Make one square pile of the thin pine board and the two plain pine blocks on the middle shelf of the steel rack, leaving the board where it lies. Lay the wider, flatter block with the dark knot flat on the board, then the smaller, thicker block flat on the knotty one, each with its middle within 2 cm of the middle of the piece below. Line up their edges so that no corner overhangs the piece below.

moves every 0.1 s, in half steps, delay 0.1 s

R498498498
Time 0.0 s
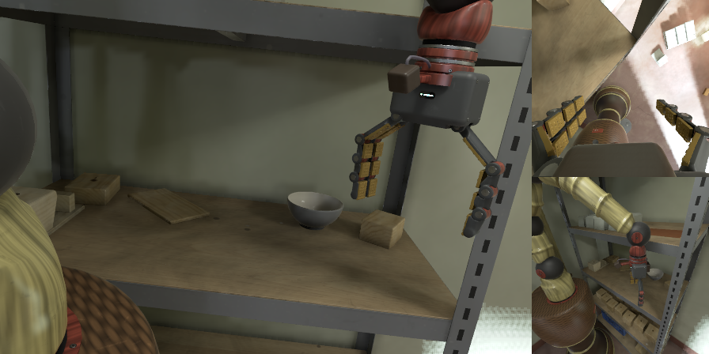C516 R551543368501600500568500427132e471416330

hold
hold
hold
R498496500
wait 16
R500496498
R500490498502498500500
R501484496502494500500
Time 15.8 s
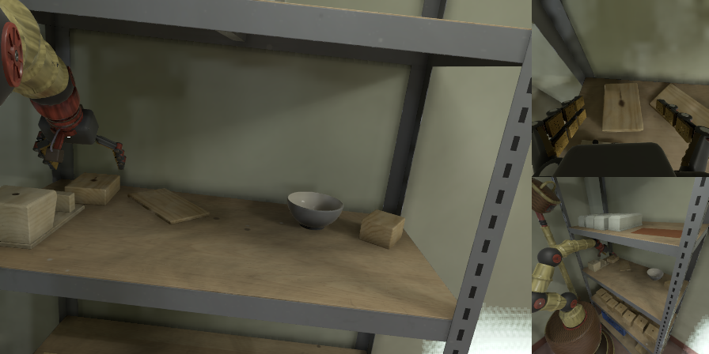C516 R403568470493571571600500510132e441506323

R499538526
R498530520
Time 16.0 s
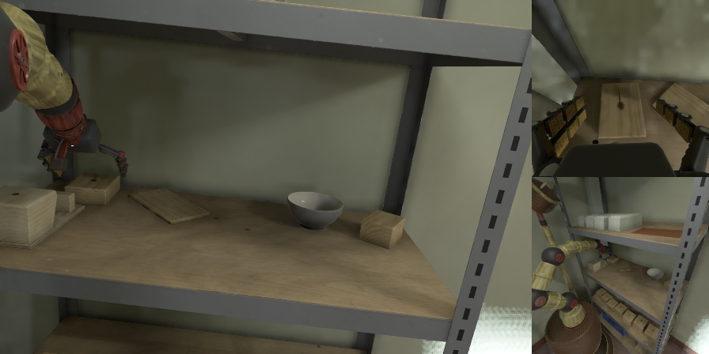C516 R404573473494571570600500509132e440507327

R499522514
R499510506500500500460
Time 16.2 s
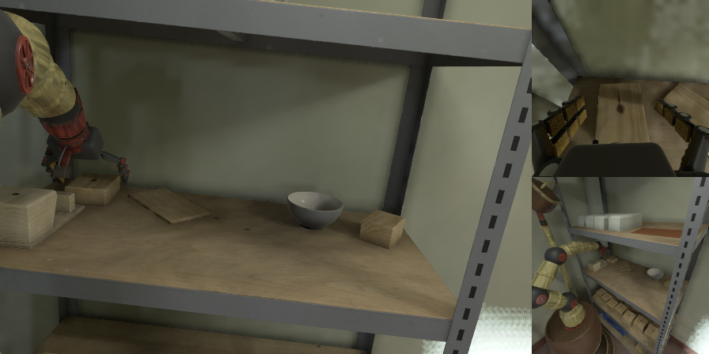C516 R403577476494571570600500509129e439508330

R500502500500500500460
R500496498500500500460
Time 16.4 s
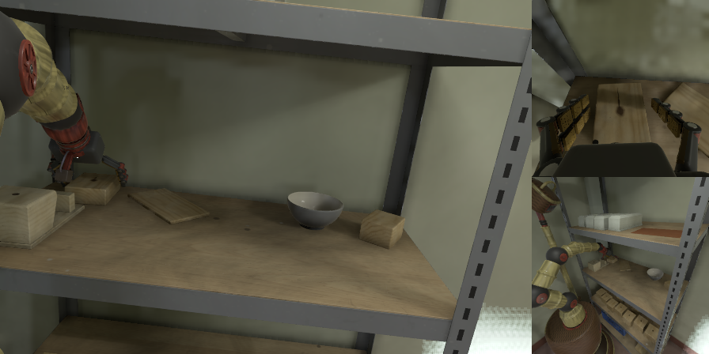C516 R403579477494571570600500508114e439508331

R501496496500500500460
R499496496502500500460
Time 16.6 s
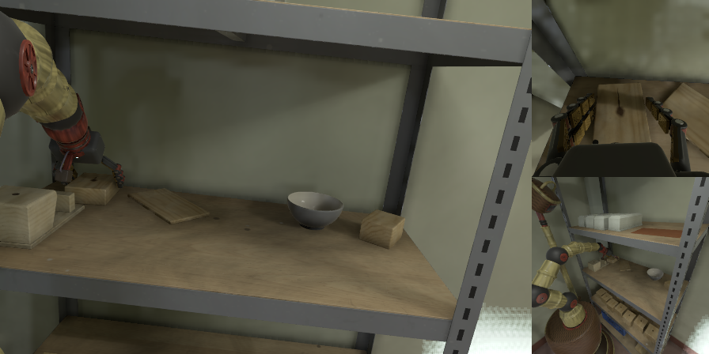C516 R403579477494571570600500508096e439508331

R499496496502500500490
R501496496500500500490
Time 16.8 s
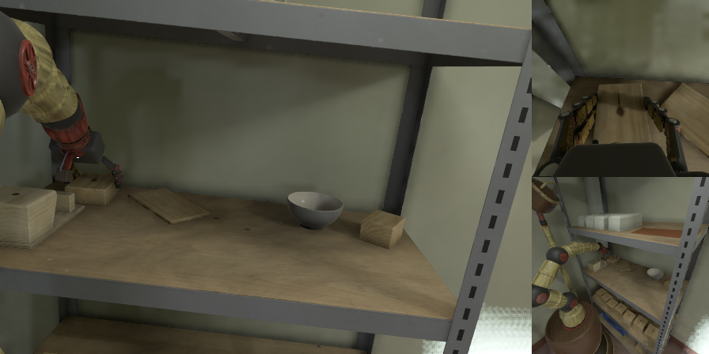C516 R403579477494571570600500508090e439508331

R500496498500500500490
R500494498
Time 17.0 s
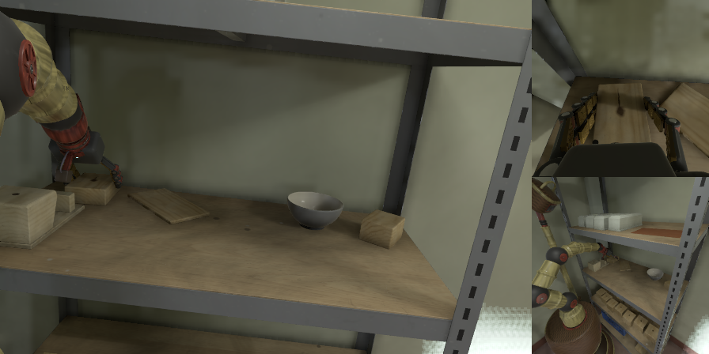C516 R403579477494571570600500509090e439508331

R507480497500498500500
R517466495500494500500
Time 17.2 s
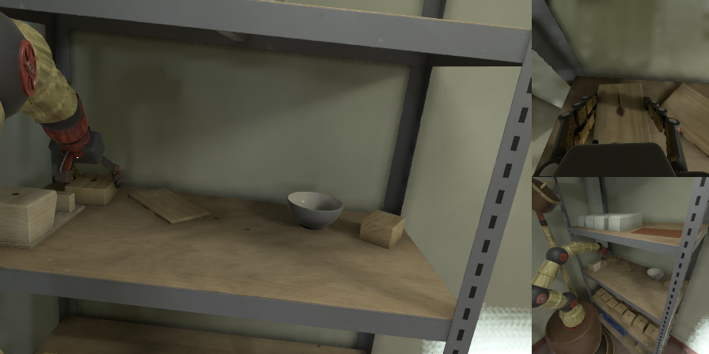C516 R404579477494571570600500509090e439508331

R538460491500484500500
R557464488500476500500
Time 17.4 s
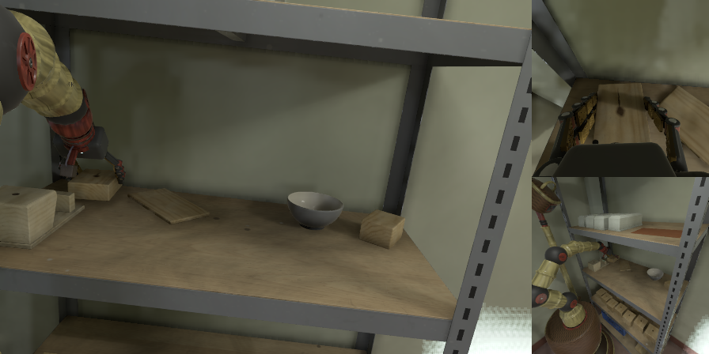C516 R406575477491571570599500512090e439507330

R565472488500470500500
R565480488498468500500
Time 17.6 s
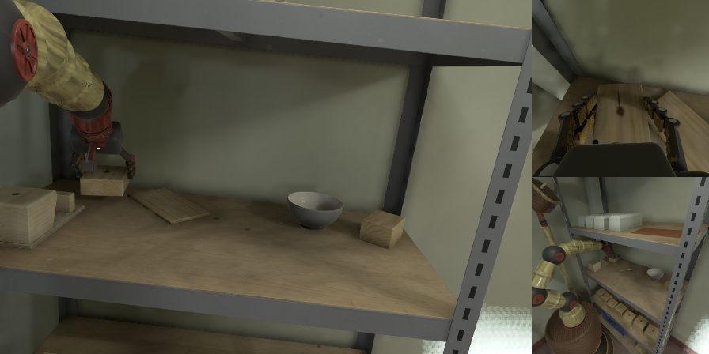C516 R413572476484571569597500523090e441505327

R563484490500466500500
R561488489500466500500
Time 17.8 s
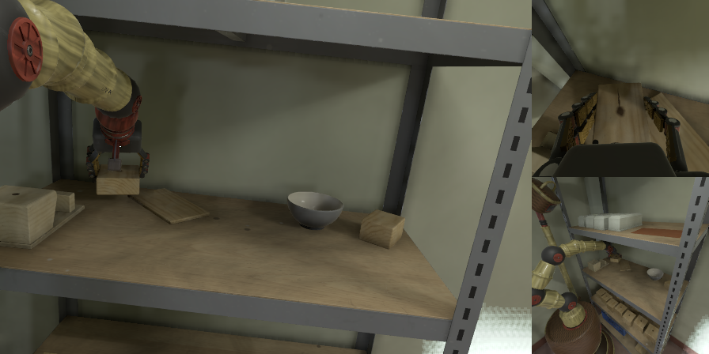C516 R420571475475571566594500535090e442504326

R563492490500466500500
R565492490500464498500
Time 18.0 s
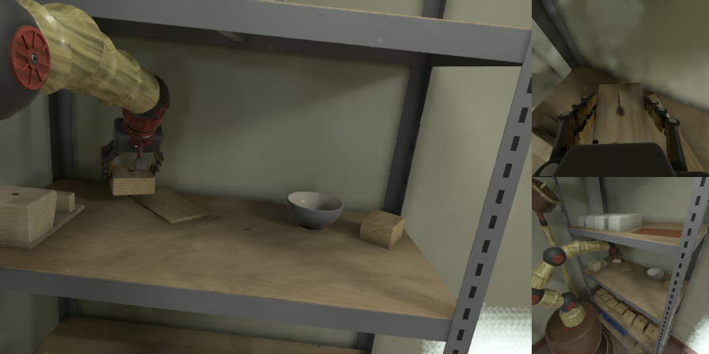C516 R427570474467571562588501547090e444506327

R565496488502466498500
R566498486502470500500
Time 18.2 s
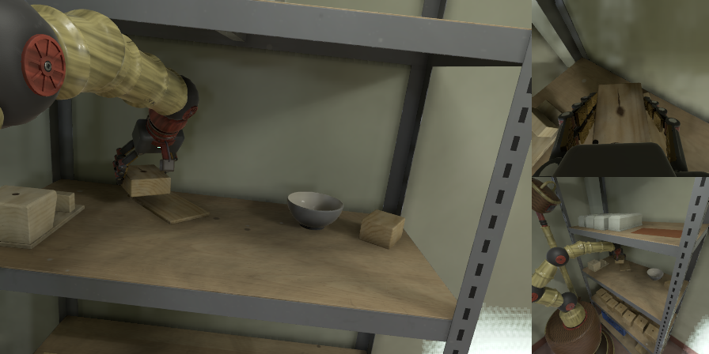C516 R434569473459571557581500559090e445507330

R559502487500476500500
R547506491500484500500
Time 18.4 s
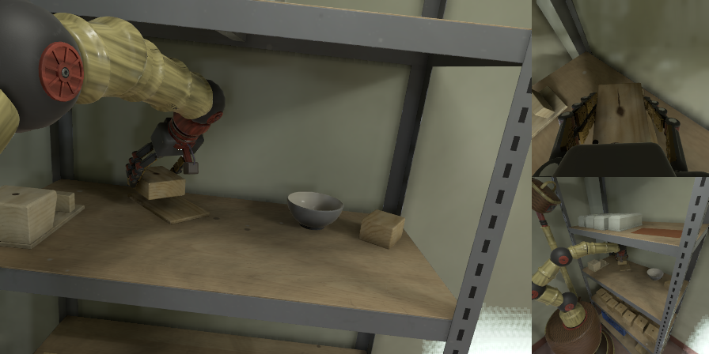C516 R442570472452570553574500567090e447508334

R525506495
R507500495
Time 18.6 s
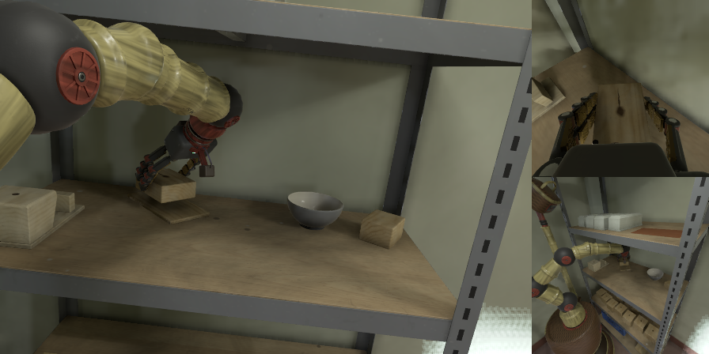C516 R446571471450570550571501571090e449509337

hold
hold
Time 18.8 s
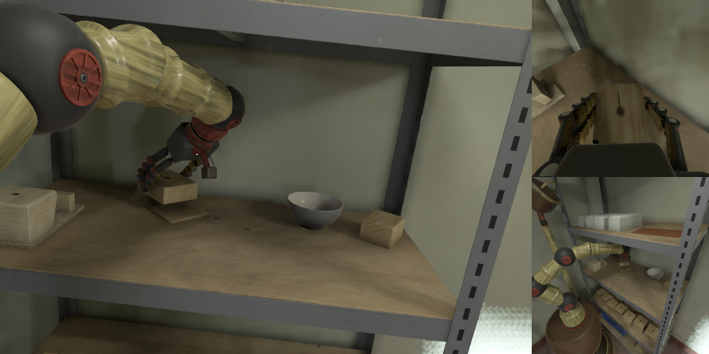C516 R446571471450570550571500570090e450509337

R506510501
R509522504
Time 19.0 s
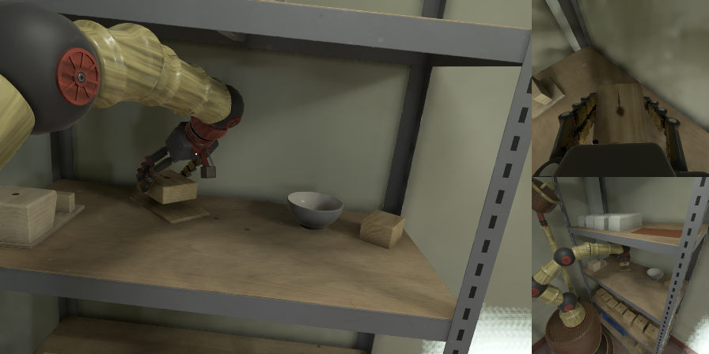C516 R446571471450571550571500570090e450509337

R508524501
R502518498500498498540
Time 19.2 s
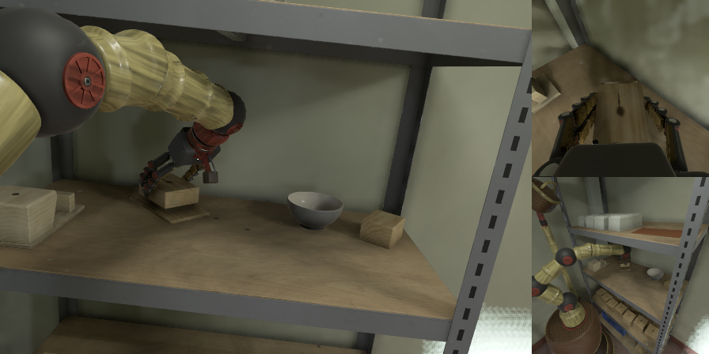C516 R448575472450571550571500570090e450509338

R499510496500500498540
R499500496500500500540
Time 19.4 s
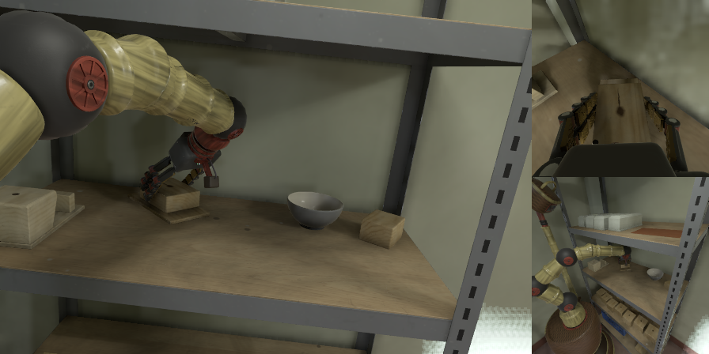C516 R448577472450571550570500571090e451510339

R501498496500500500540
R500498498500500500540
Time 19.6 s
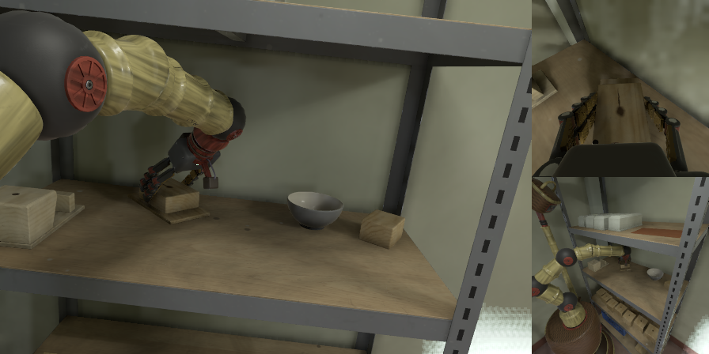C516 R448577472450571550571500571091e450510339

R500496498500500500540
hold
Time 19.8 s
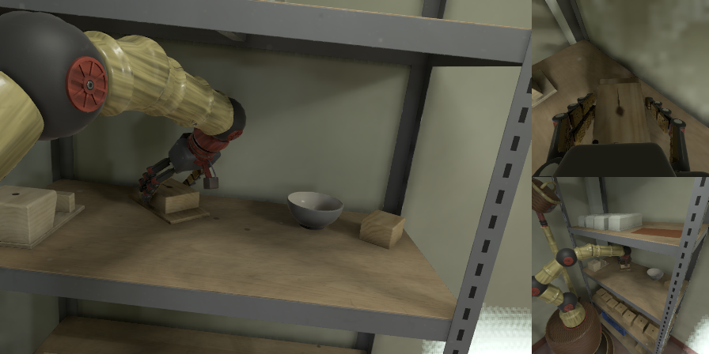C516 R448577472450571550571500571103e451510339

hold
hold
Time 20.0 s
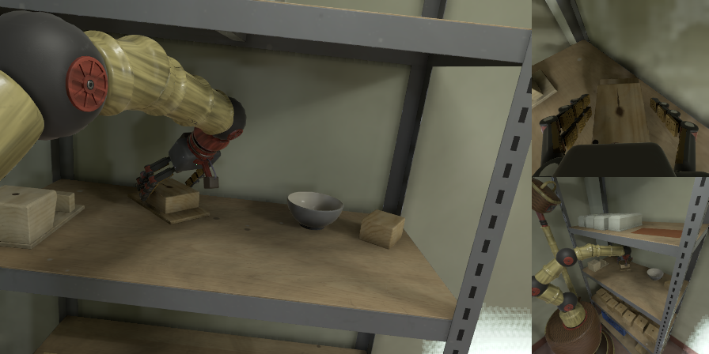C516 R448577472450571550571500571119e451510339

hold
hold
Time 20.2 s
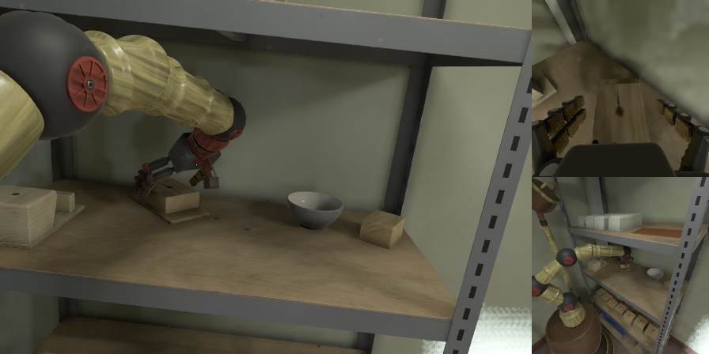C516 R448577472450571550571500571132e451510339

hold
R514482482
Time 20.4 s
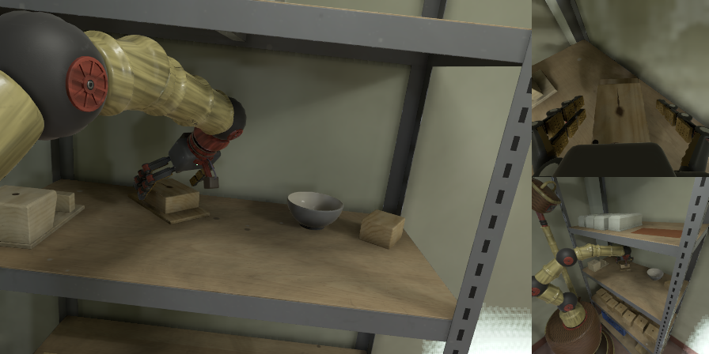C516 R448577472450571550571500571132e451510339

R531466467500502502500
R552456451500508502500
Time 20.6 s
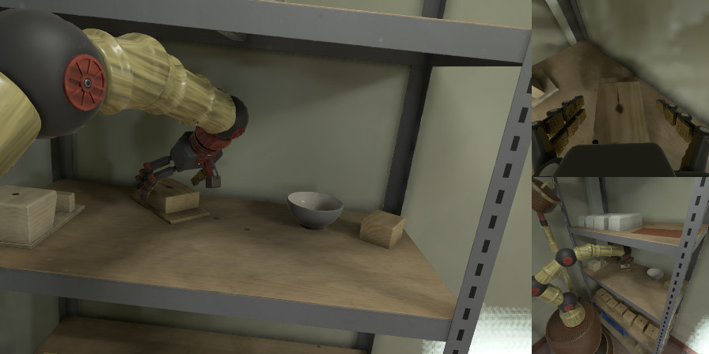C516 R450575470450571550571500571132e451510338

R568458442502516500500
R577460439502524500500
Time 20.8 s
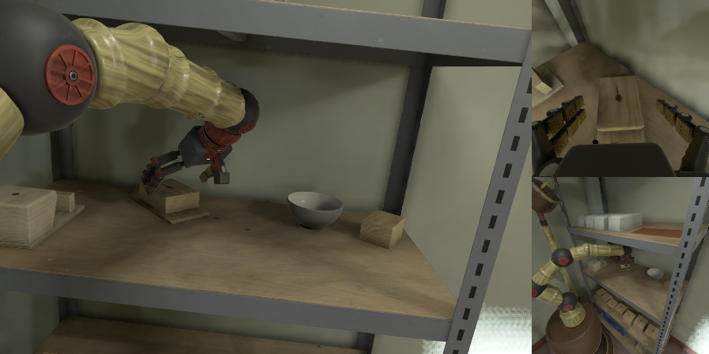C516 R456571464452570552574500568132e450508334

R584466443502530502472
R589470448504532503500
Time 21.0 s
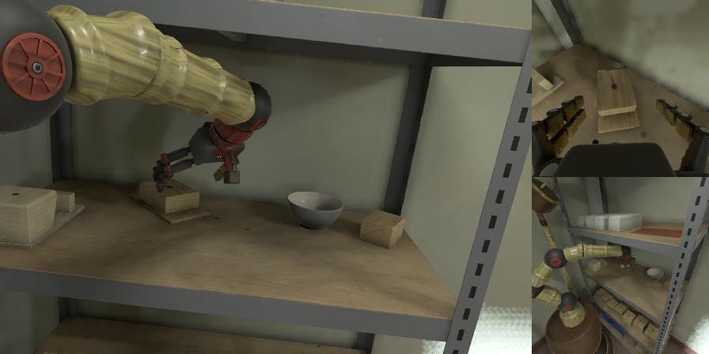C516 R465567458457569558580500560132e448507327

R591474450504534503500
R592478454502536500500
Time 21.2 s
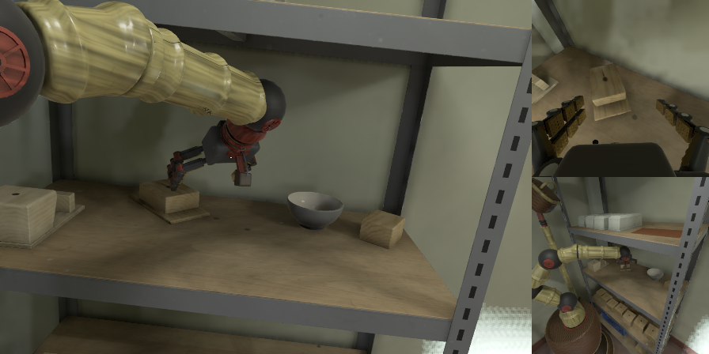C516 R475564452463567564587500550132e446506321

R591480460502538500500
R590484466504538501500
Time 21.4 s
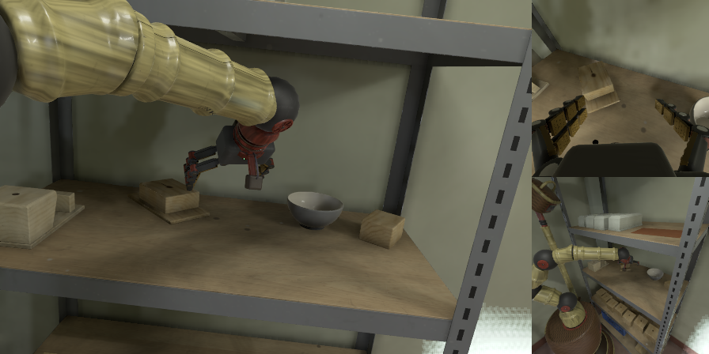C516 R485562448472567569593500538126e443506317

R591486469504538501500
R591488472504538499500
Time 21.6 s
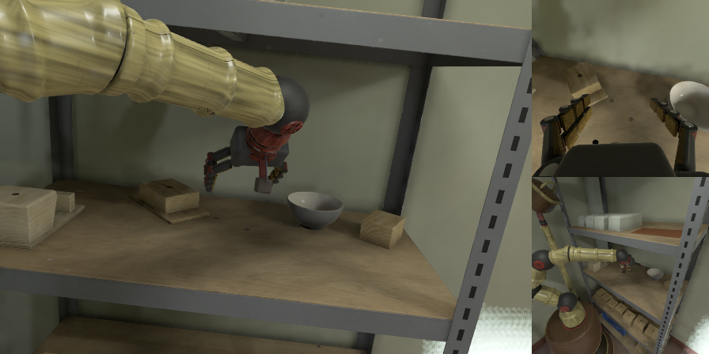C516 R494561444481565574597501524110e441506314

R592490477504538499500
R591494481504538499500
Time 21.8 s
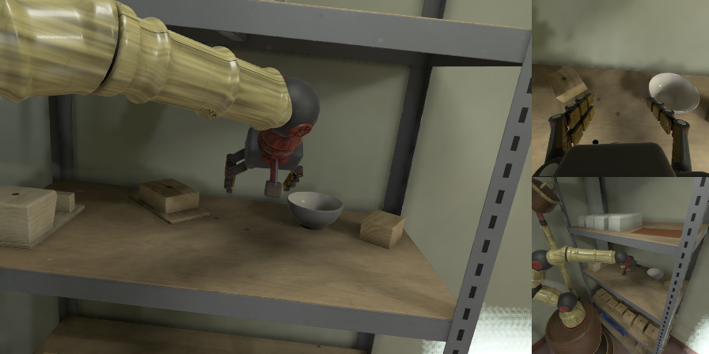C516 R504559441492564577599501511104e440506313

R595496483504538499500
R598496488504538499500
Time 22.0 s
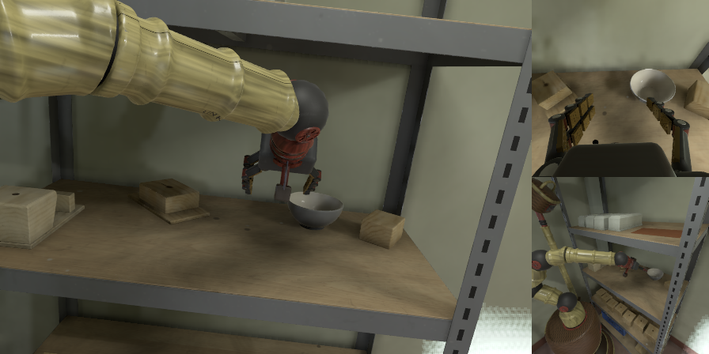C516 R514559440502562578600501497104e439506313

R599498492505538497500
R601502495505538497500
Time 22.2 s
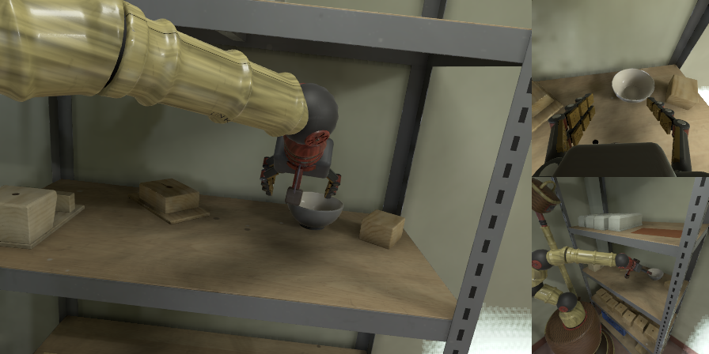C516 R525559439513561578599501483104e440505314

R604506497505538497500
R607508504505538497500
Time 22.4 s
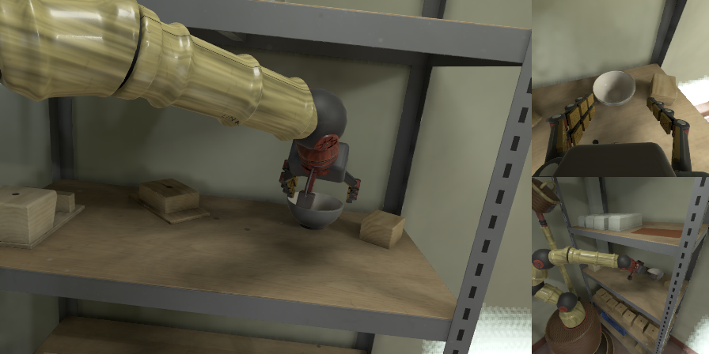C516 R536560438524560577595501470104e442505315

R608510510505536497500
R601512515505530497500
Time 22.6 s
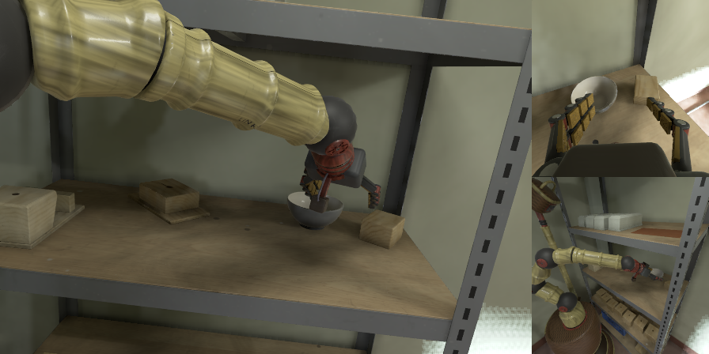C516 R548561439534559573590501457104e446504319

R592514518503526496500
R572512516503518496500
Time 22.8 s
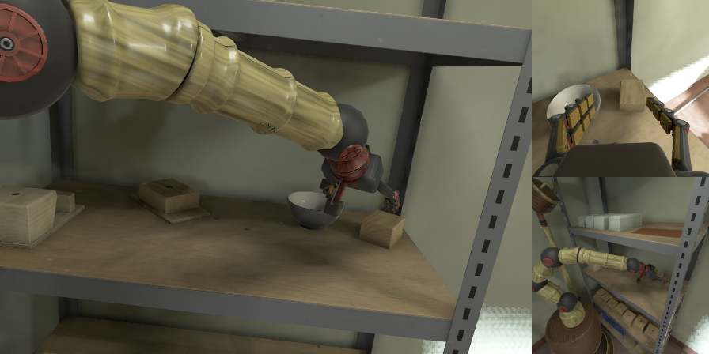C516 R559563441542557570586501448104e451503323

R550508514503510496500
R526504505
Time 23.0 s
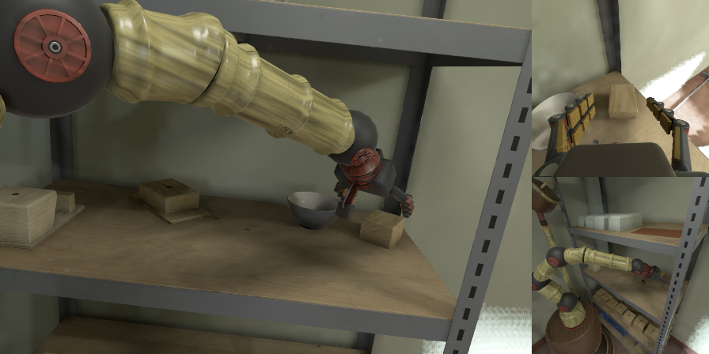C516 R566564443546557568583501444104e456503328

R506498501
hold
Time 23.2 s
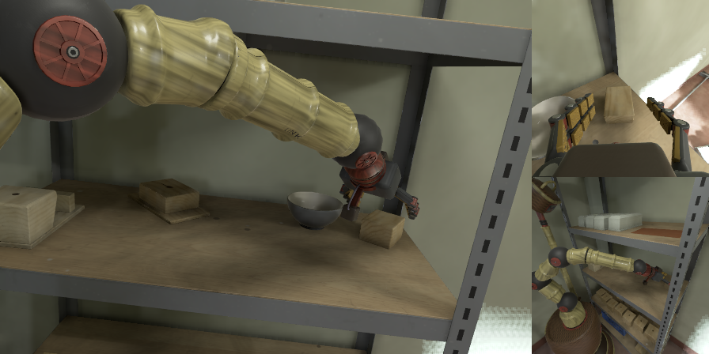C516 R568565444547556568582500443104e458504329

hold
R508518512
